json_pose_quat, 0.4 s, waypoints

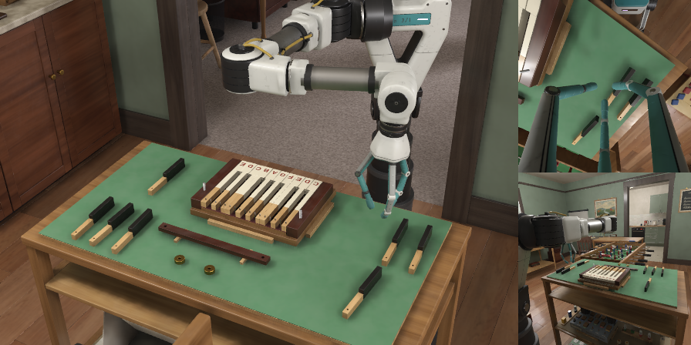R 526 -143 104, -2 -4 -100, 48 88 -5, 35, tips 0 -23 200, 21 12 200, -21 12 199. Base. Camera 1845 -456 1072, -84 2 -54, 4 100 -3
{"arm": {"position": [0.526, -0.143, 0.104], "rotation": [0.003, -0.248, -0.968, 0.024], "gripper": 0.035, "thumb": [0.000, -0.023, 0.200], "index": [0.021, 0.012, 0.200], "middle": [-0.021, 0.012, 0.199]}, "base": [0.000, 0.000, 0.000]}

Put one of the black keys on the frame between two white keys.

{"arm": {"position": [0.579, -0.053, 0.086], "rotation": [-0.005, -0.262, -0.965, 0.032], "gripper": 0.034, "thumb": [0.000, -0.024, 0.200], "index": [0.020, 0.012, 0.200], "middle": [-0.020, 0.012, 0.200]}, "base": [0.000, -0.001, 0.001]}
